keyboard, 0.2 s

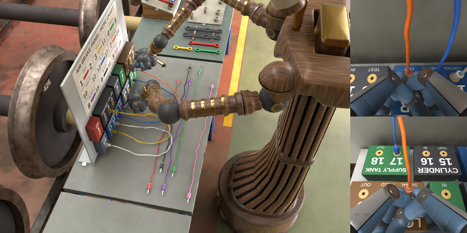R -292 1504 1634, -57 82 12, -71 -41 -58, 0, tips 0 28 134, -29 2 100, 0 25 179, -25 0 179. L -338 1639 1425, -56 82 14, 39 40 -83, 0, tips 0 -28 134, -29 -2 100, 0 -25 179, -25 0 179. Base. Camera 1705, -3 77 64, 100 4 0

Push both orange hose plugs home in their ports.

R> d8 s2 L> d9 s2 q1
